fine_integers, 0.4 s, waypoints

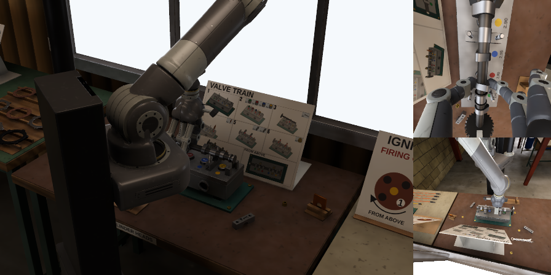R 359 331 156, -4 -4 -100, -86 -51 5, 21, tips 0 -24 175, 30 107 171, 0 20 178, -30 94 176. Base. Camera -316 -1042 1078, 41 76 -51, 88 -47 0
35890,33118,15575,26804,-15306,-200,2107,0,-2419,17528,3034,10747,17068,0,2018,17790,-3034,9401,17601,0,0,0

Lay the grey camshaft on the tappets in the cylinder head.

35867,33048,15032,26819,-15322,-180,629,0,786,16023,3034,10769,17055,0,-2962,14593,-3034,9409,17594,4,-1,-1
